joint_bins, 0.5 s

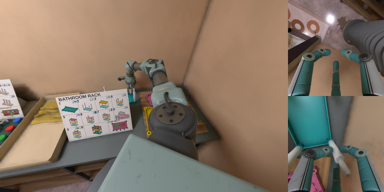R joints 74 70 -95 49 -104 66 -139, 473 -721 104, 20 -17 -96, 18 -96 21, 23, tips 0 -17 145, 18 10 146, -16 12 145. L joints 110 73 -81 136 -114 133 -72, 301 322 361, 0 0 -100, 0 -100 0, 34, tips 0 25 146, 21 -12 147, -21 -12 147. Torso joints 488. Base. Head -67 43. Camera 59 -80 679, 29 -67 -68, -92 -39 0

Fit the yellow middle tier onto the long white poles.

144 134 126 136 117 144 125 66 128 122 129 130 129 128 124 129 129 128 127 128 128 128 128 129 61 128 128 128 128 128 128 128 128 128 128 128 128 128 128 128
